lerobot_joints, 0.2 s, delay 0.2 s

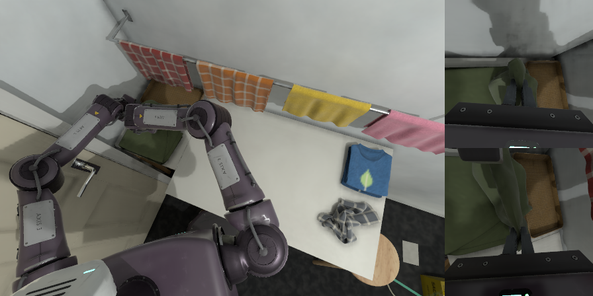R joints 96 -2 -119 64 -57 -13 111, 652 20 185, 51 -5 -86, 62 -67 41, 7. L joints 93 10 -124 51 -46 -9 2, 760 157 184, 58 13 -81, 61 -73 32, 9. Torso joints 821. Base. Camera 141 -205 988, 33 -1 -94, -28 -96 -9
{"right_j1.pos": 95.9, "right_j2.pos": -2.0, "right_j3.pos": -118.7, "right_j4.pos": 64.2, "right_j5.pos": -57.2, "right_j6.pos": -12.5, "right_j7.pos": 111.4, "right_grip.pos": 7, "left_j1.pos": 92.8, "left_j2.pos": 10.2, "left_j3.pos": -123.6, "left_j4.pos": 50.6, "left_j5.pos": -46.1, "left_j6.pos": -9.1, "left_j7.pos": 2.4, "left_grip.pos": 8, "t1.pos": 821.1, "forward.pos": 0.0, "left.pos": 0.0, "turn_left.pos": 0.0}

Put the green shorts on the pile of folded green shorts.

{"right_j1.pos": 94.6, "right_j2.pos": -2.7, "right_j3.pos": -119.9, "right_j4.pos": 65.7, "right_j5.pos": -55.2, "right_j6.pos": -12.9, "right_j7.pos": 113.7, "right_grip.pos": 5, "left_j1.pos": 91.7, "left_j2.pos": 10.6, "left_j3.pos": -124.4, "left_j4.pos": 51.8, "left_j5.pos": -47.7, "left_j6.pos": -10.7, "left_j7.pos": 3.5, "left_grip.pos": 5, "t1.pos": 821.4, "forward.pos": 0.0, "left.pos": 0.1, "turn_left.pos": 0.0}
